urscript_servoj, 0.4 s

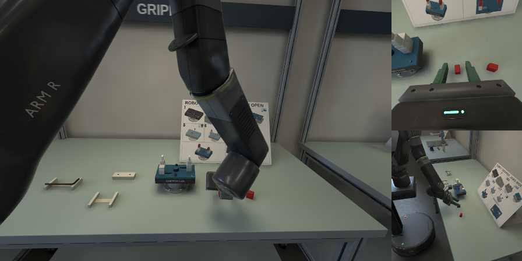R joints 53 51 89 85 36 57, 495 -371 45, 76 -3 -64, -4 -100 0, 42. Torso joints 497. Base. Camera -1 -278 396, 95 0 -32, 1 -100 4
servoj([0.9294, 0.8862, 1.5498, 1.4902, 0.6370, 1.0017])
rq_move(157)
set_torso([0.497])
set_base([0.000, 0.000, 0.0000])

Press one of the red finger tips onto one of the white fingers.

servoj([0.9301, 0.9455, 1.5339, 1.5500, 0.6345, 0.9269])
rq_move(180)
